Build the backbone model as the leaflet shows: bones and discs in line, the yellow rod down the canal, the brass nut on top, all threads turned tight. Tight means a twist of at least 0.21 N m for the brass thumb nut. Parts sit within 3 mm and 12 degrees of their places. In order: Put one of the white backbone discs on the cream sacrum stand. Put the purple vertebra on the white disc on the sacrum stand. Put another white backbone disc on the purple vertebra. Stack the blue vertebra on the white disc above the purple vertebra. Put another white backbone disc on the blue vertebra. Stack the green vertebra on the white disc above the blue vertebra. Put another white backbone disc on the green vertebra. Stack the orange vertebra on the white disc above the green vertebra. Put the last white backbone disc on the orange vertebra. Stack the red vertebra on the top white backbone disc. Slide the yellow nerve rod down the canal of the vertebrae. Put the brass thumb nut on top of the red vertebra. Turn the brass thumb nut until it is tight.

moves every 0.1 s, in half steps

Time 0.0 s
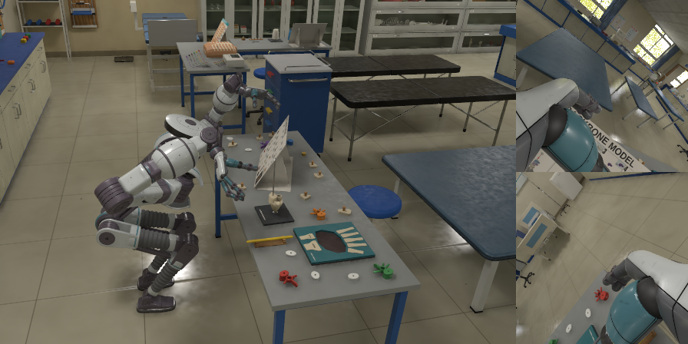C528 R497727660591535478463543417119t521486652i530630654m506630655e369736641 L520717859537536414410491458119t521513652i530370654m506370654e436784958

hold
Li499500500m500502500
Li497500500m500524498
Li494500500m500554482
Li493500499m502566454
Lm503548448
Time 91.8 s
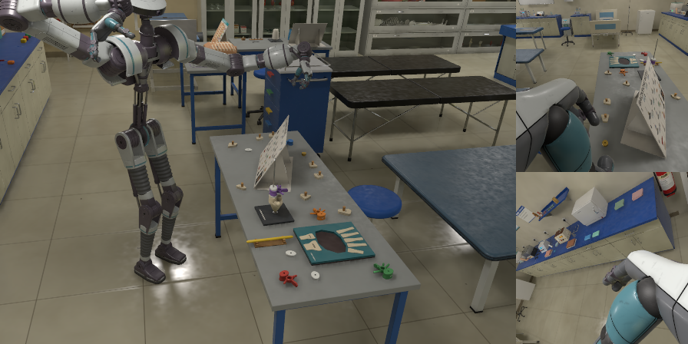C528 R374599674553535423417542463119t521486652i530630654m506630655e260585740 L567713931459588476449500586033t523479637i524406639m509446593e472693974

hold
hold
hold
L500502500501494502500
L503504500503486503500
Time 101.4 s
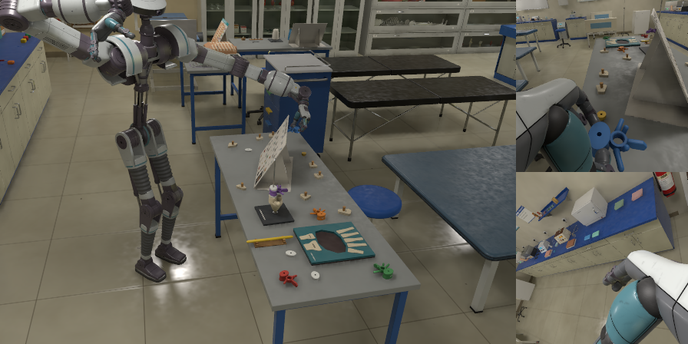C528 R374599674553535423417542463119t521486652i530630654m506630655e260585741 L571776918464589472452508587021t524471633i525414635m509444578e477693967

L541398456477498483500
L539400453477498483500
L536402447476496481500
L535404443476494481500
L534410439474490483500
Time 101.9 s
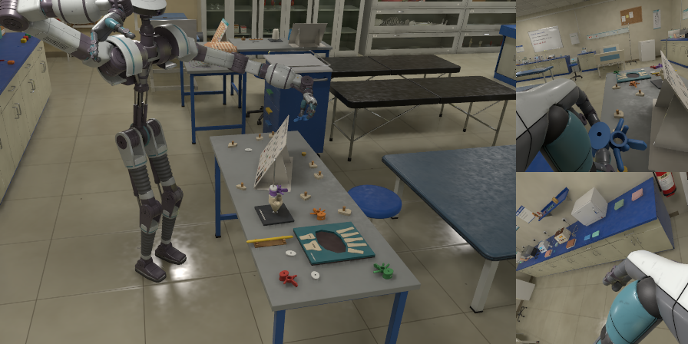C528 R374599674553535423417542463119t521486652i530630654m506630655e260585741 L581751904479586454453532582021t524471633i525414635m509444578e477689971

L532412433474488483500
L527414431473486481500
L523416426471482482500
L518424423470478484500
L514430419471474485500
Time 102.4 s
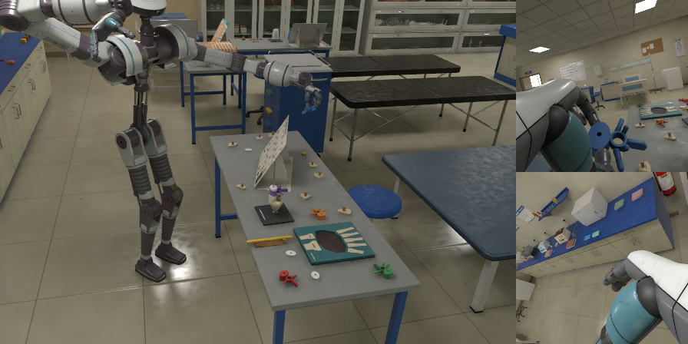C528 R374599674553535423417542463119t521486652i530630654m506630655e260585741 L588730885499575434448556564021t524471633i525414635m509444578e474689974

L507440417471470488500
L503446418471468491500
L497456420472466492500
L495460422473464494500
L491468423476464497500
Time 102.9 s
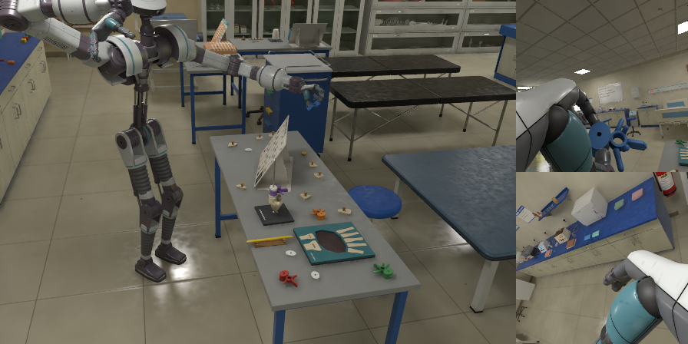C528 R374599674553535423417542463119t521486652i530630654m506630655e260585741 L590718866521560423440570538021t524471633i525414635m509444578e468696977

L488474423476464500500
L485478425479464503500
L482484425478462506500
L482484425481462506500
L480490425481462509500e485586434
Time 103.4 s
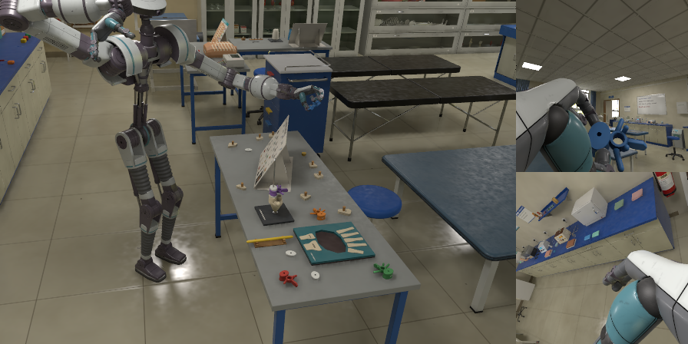C528 R374599674553535423417542463119t521486652i530630654m506630655e260585741 L587710846546546424430572501021t524471633i525414635m509444578e463713969

L478490426482462510500e491580426
L475492426484462512500e492580414
L475494426485462513500e494578402
L475496426486462515500e496574389
L474498424488464516500e498566379
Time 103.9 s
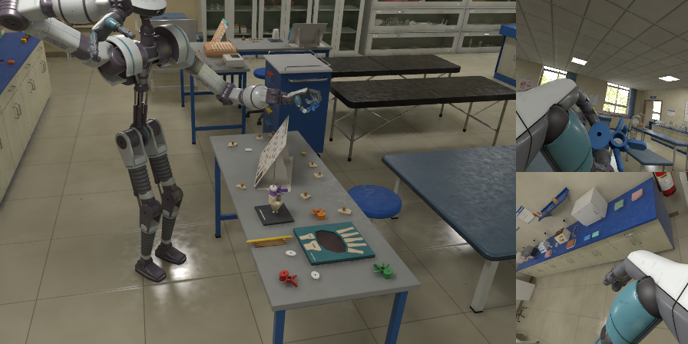C528 R374599674553535423417542463119t521486652i530630654m506630655e260585741 L582708829564542435428562469021t524471633i525414635m509444578e462732948

L474500424489464520500e500560370
L474500424490464522500e502550363
L473502426491466523500e503540357
L473502426493466525500e503528357
L474502427494468527500
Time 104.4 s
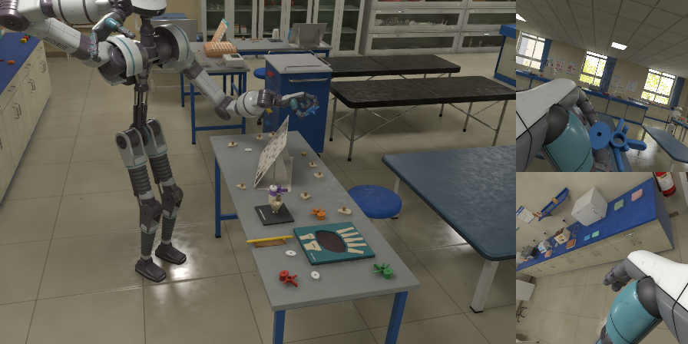C528 R374599674553535423417542463119t521486652i530630654m506630655e260585741 L576708812571550451430543443021t524471633i525414635m509444578e462743915

L475504429497470530500
L475506432496472532500
L476504433498472534500
L478504435499474535500e517468376
L480504441499476535500e535450403
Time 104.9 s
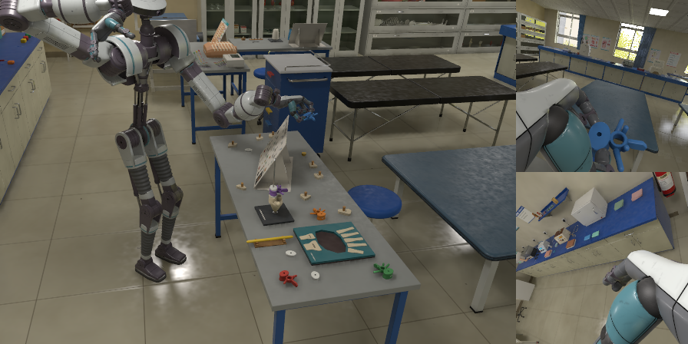C528 R374599674553535423417542463119t521486652i530630654m506630655e260585741 L570710798566565463435525428021t524471633i525414635m509444578e463741882

L484502448499478538500e536444413
L487502458499482538500
L491500465499486535500
L495500476501488531500
L497498484501492526500
